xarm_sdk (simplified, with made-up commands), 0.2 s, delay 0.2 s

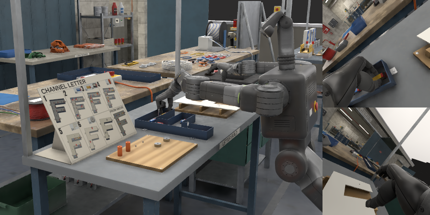R 490 -395 159, 60 -22 -77, 72 -26 64, 86, tips 15 -4 124, 21 98 125, 4 97 125, -12 98 122, -28 98 106. L 649 -124 9, 1 0 -100, -100 -6 -1, 2, tips 15 -34 124, 16 -58 125, 6 -45 63, -10 -42 56, -22 -42 51. Base. Camera -293 1635 566, 46 -85 -25, -88 -48 1
right.set_servo_cartesian([489.9, -395.1, 158.8, 140.2, 0.0, 70.0])
right.set_gripper_position(764)
right.move_thumb(15.0, -3.8, 124.2)
right.move_index(21.0, 97.6, 125.3)
right.move_middle(4.1, 97.3, 125.3)
right.move_ring(-12.4, 98.0, 121.6)
right.move_little(-28.2, 98.0, 105.7)
left.set_servo_cartesian([649.0, -123.7, 9.0, -179.6, 0.2, -86.6])
left.set_gripper_position(18)
left.move_thumb(14.9, -34.4, 123.9)
left.move_index(15.8, -58.0, 125.4)
left.move_middle(6.5, -44.8, 62.8)
left.move_ring(-10.5, -42.4, 55.8)
left.move_little(-22.2, -41.9, 50.6)
base.move(0.0, 0.0, 0.0)

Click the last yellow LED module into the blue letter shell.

right.set_servo_cartesian([489.9, -395.0, 158.8, 140.2, 0.0, 70.0])
right.set_gripper_position(766)
right.move_thumb(15.2, -4.1, 123.9)
right.move_index(20.9, 97.4, 124.9)
right.move_middle(4.1, 97.0, 125.3)
right.move_ring(-12.5, 98.4, 121.7)
right.move_little(-28.2, 97.8, 105.7)
left.set_servo_cartesian([651.3, -126.0, 7.6, -179.5, -0.2, -85.4])
left.set_gripper_position(0)
left.move_thumb(16.9, -48.7, 119.1)
left.move_index(18.3, -43.6, 119.6)
left.move_middle(6.4, -44.9, 63.3)
left.move_ring(-10.2, -42.2, 56.1)
left.move_little(-21.6, -41.5, 50.9)
